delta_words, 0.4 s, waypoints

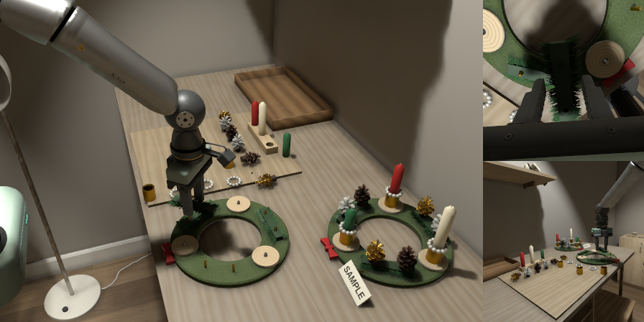R -110 597 699, 0 100 0, -38 0 -93, 41. Camera 1572, -1 57 82, 100 1 0

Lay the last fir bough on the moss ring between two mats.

R right 50 down 14 near 103 ccw 9 close 5
